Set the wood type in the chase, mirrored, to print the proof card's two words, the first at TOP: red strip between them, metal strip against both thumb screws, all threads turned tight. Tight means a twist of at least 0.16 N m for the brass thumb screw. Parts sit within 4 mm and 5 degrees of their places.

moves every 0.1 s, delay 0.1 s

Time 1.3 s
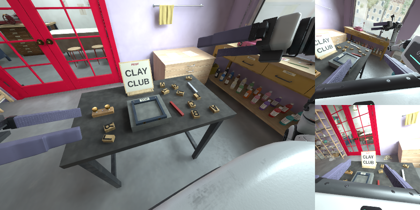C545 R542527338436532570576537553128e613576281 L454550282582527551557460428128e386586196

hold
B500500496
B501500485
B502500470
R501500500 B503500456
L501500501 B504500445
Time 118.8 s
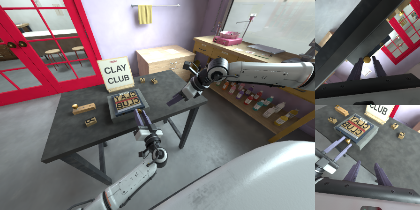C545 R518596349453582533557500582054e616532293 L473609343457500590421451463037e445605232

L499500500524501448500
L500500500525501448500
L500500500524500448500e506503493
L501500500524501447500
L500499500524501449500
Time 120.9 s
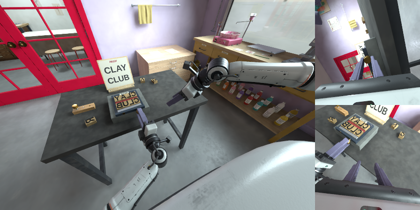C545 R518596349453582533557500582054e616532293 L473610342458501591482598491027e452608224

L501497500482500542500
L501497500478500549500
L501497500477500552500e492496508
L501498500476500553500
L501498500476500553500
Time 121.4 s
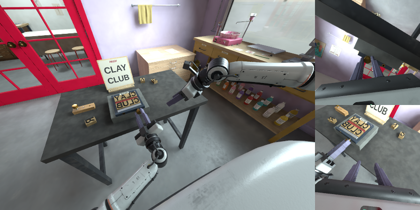C545 R518596349453582533557500582054e616532293 L473610342458501591421550463027e449607228

L501498500476500552500e492494509
L501498500477500552500
L501498500477500553500
L501498500476500553500
L500498500477500553500e491492512
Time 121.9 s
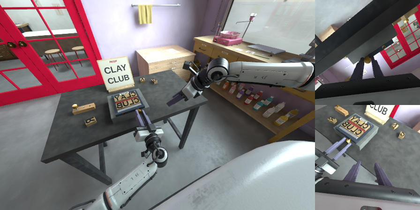C545 R518596349453582533557500582054e616532293 L473610343457501590424446464027e445604232

L500498500477500553500
L500497500477500553500
L500497500477500553500
L500497500477500553500e492490513
L501497500477500553500
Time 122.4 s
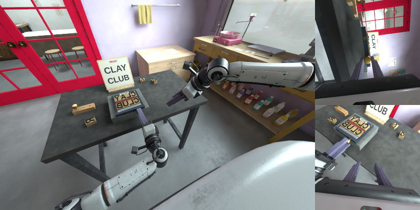C545 R518596349453582533557500582054e616532293 L473610343457500590508400504027e441600238

L501497500477500553500
L501497500477500552500e494487514
L501497500477500552500
L501497500477500553500
L501497500476500553500
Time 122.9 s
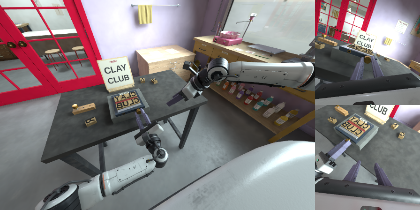C545 R518596349453582533557500582054e616532293 L473610343457500590584462539027e438594245

L501497500477500553500e497483516
L502497500478500551500
L502497500480500545500
L502497500484500536511
L502497500492501521500
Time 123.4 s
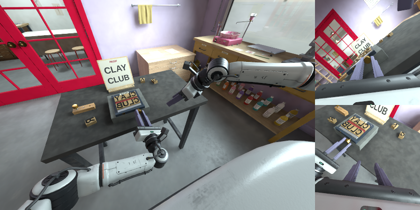C545 R518596349453582533557500582054e616532293 L473610343457500591572560534027e436586252

L502497500498501507500
hold
L499502500501500497500
L499502500507500485500
L499501500513500471500
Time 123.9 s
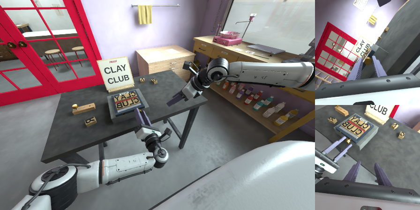C545 R518596349453582533557500582054e616532293 L473609343458499591561574528038e436584254

L499501499518500459500
L499501500522500452500e502514488
L499500500524500449500
L500500500524500448500
L500500499524500448500
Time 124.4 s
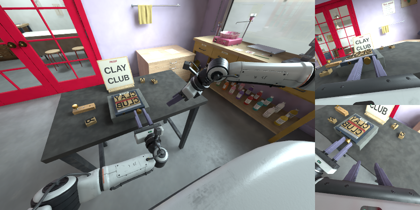C545 R518596349453582533557500582054e616532293 L473609343458499591591499542038e437591248

L500500500525500448500e505512488
L500500500525501448500
L500500500524501448500
L499500500524500447500
L500500500524500447500e507508490
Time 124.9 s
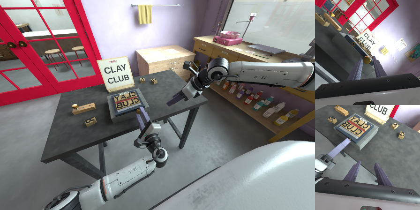C545 R518596349453582533557500582054e616532293 L473609343458500591541411519038e440598240

L500500500524500448500
L500500500525500448500
L500500500525500448500
L501499500524501448500e505506491
L500499500524501448500
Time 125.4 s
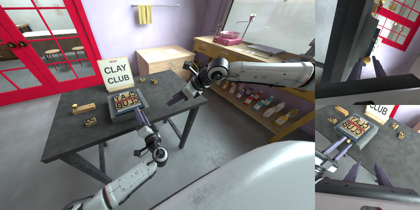C545 R518596349453582533557500582054e616532293 L473609343457500590447419475038e444603234

L499500500524500447500
L501500500524501447500e506504492
L501500499525501448500
L500500499525500448500
L500501500524500448500
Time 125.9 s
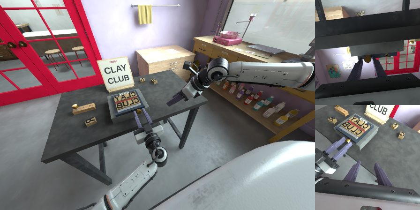C545 R518596349453582533557500582054e616532293 L473609343458500591409504458038e447606229

L500500500524501448500e505503494
L500500500524501449500
L499500500521500455500
L500500500516501464478e500501500
L500500500509501480500
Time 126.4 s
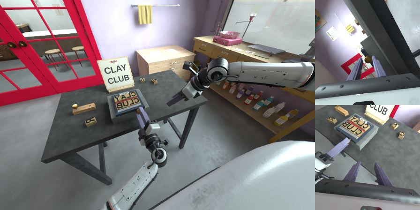C545 R518596349453582533557500582054e616532293 L473609343458500591466593484038e451608226

L500500500503500494500
hold
L501497500
hold
hold
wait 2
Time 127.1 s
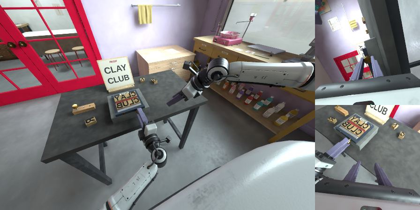C545 R518596349453582533557500582054e616532293 L473610343458500591483598492027e451608226

L501497500494500513500
L501497500488500528500
L501497500483500540500e493496508
L501497500479500547500
L501497500478500549500
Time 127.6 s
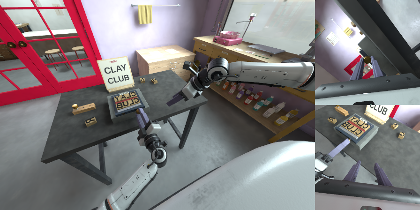C545 R518596349453582533557500582054e616532293 L473610343458501591442577472027e449607227

L501497500478500550500e493496509
L501497500478500550500
L501497500478500550500
L501497500478500550500e493494510
L501497500478500550500
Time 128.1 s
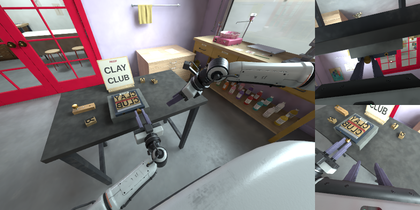C545 R518596349453582533557500582054e616532293 L473610343458501591411484458027e446605231

L501497500478500550500
L501497500478500550500e493492511
L501497500478500551500
L501497500478500551500
L501497500478500550500e493490512
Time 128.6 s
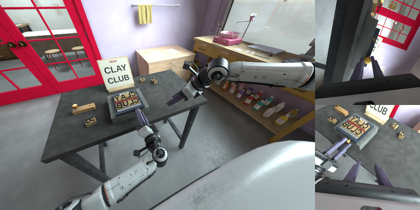C545 R518596349453582533557500582054e616532293 L473610343457501590467407485027e442601237

L501497500478500550500
L501497500478500550500
L501497500478500550500e493489513
L501497500478500550500
L501497500478500550500
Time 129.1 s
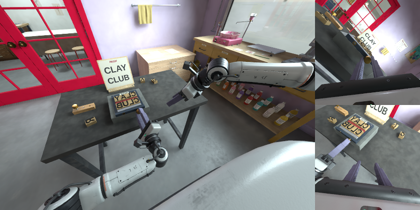C545 R518596349453582533557500582054e616532293 L473610343457500590555421526027e439596243

L501497500478500550500
L501497500478500550500e495484514
L501497500478500550500
L502497500478500549500
L502497500481500543500
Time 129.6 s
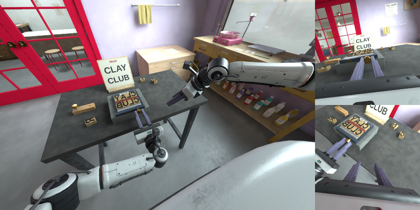C545 R518596349453582533557500582054e616532293 L473610343457500590590512542027e437589250

L502497500485500534500
L502498500491501520500
hold
hold
L501500499498500506500e501495504
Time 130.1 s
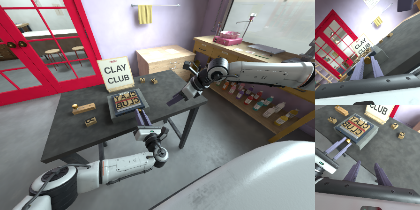C545 R518596349453582533557500582054e616532293 L473609343458500591576554536026e436585254

L501500499495500512500
L501500499494500514500
L500500499495500513500
L500500499497500508500
hold
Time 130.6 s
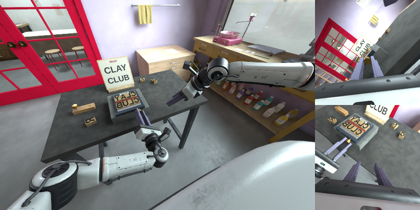C545 R518596349453582533557500582054e616532293 L473609343458499591564570530026e437582256

L500500499499500501500
hold
hold
L500500499500500501511
hold
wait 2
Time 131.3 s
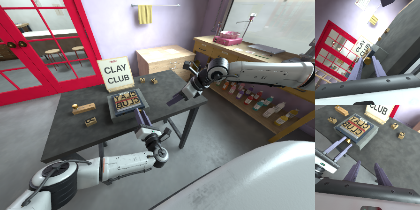C545 R518596349453582533557500582054e616532293 L473609343458499591563572530037e436582256

L499501499
L501501494
L502501488498500498500
L495504484491502492500
L483507483483504486507
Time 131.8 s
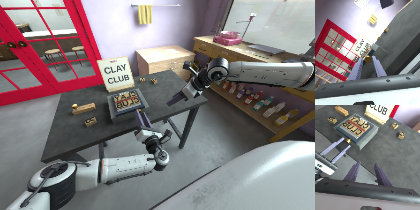C545 R518596349453582533557500582054e616532293 L474609340459503591565571527037e436582255

L468508482477505479500
L458506482474504474500
L451503481474500472500
L447501479475497473500
L444499478477494475500
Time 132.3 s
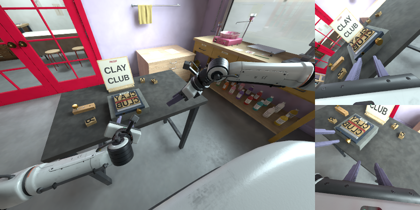C545 R518596349453582533557500582054e616532293 L453613329477557579592540498044e404576245

L442496479479491477500
L443495479481489479500
L443495479483487481500
L442495480485486484500
L441494480486485486500
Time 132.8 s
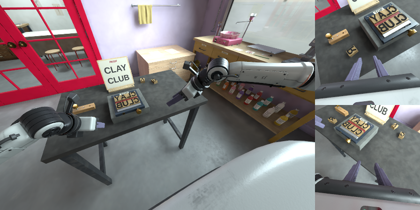C545 R518596349453582533557500582054e616532293 L422610318495586551600501509044e381564225

L441493481486484488500
L441493481486483490500
L441493481487482491500
L440493480487482493500
L440493480487482495500
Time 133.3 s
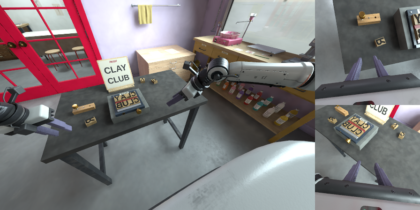C545 R518596349453582533557500582054e616532293 L389606307502596528590486541044e375556216

L441494481487482497500
L446495482487484499500
L454496483487486501500
L468498487490490502500
L481500492493494503500
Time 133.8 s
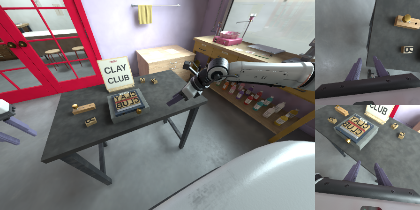C545 R518596349453582533557500582054e616532293 L361603297502600505573495568044e376550220

L490501496
hold
L499500500499500501500
hold
hold
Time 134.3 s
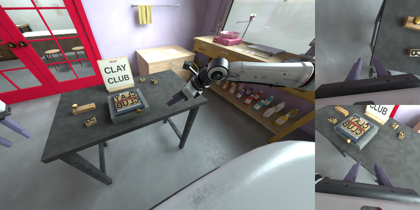C545 R518596349453582533557500582054e616532293 L357603295500600500571500571044e377548223

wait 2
L500501500
L500503500
hold
L499501500
hold
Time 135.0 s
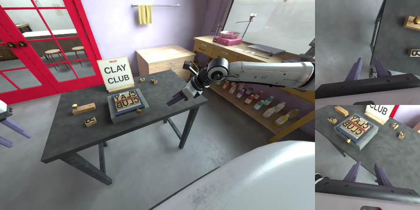C545 R518596349453582533557500582054e616532293 L357603295500600500571500571044e377548224

hold
hold
B506500493
B518500478
L501501502 B533499460
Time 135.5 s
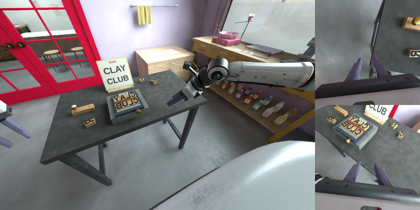C545 R518596350453582533557500582054e616532294 L357603296500600501571500571044e377549222

R501502503 L501502504 B543498447
B547497441
R501500500 B544498444
B535499456
B521499473
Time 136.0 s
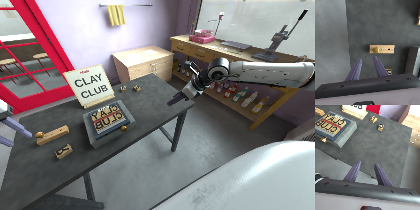C545 R518596349453582533557500582054e616532293 L358603296500600500571500571044e377548220

R499499498
R499499498 L500498497
hold
hold
L500501501
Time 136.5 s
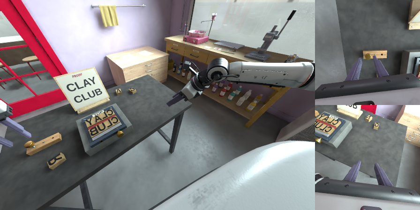C545 R518596349453582533557500582054e616532294 L357603296500600500571500571044e377548224

hold
hold
L501505501
L502511501
L502517501
L501519500
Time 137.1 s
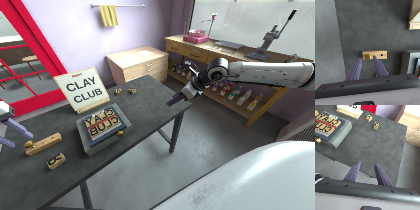C545 R518596349453582533557500582054e616532293 L358606296500600500571500571044e377549224

L501517500
L500511500
L500505501
hold
L500500500
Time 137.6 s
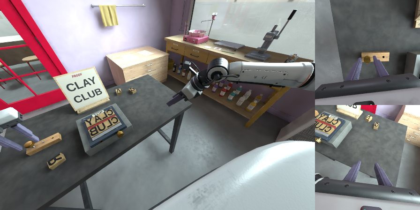C545 R518596349453582533557500582054e616532293 L358613296500600500570500571044e377553223

L500500500500500500471
hold
hold
hold
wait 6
L501500499
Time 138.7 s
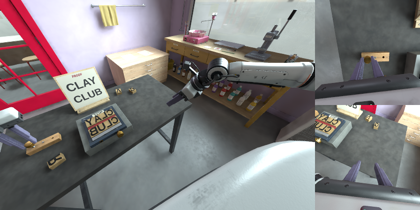C545 R518596349453582533557500582054e616532293 L358613296500600500571500571027e377553223

hold
L500500499
hold
hold
L500498499
L500497499
